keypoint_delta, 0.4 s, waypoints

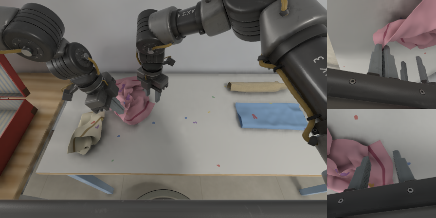R -44 498 413, -5 100 -3, 80 2 -60, 40. L -145 435 301, 34 94 0, 1 0 100, 2. Base. Head 0 55. Camera 566, 0 82 57, 100 0 0

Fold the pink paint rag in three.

R463516488503502495517500518 L490504500518492504518492495 B500500500
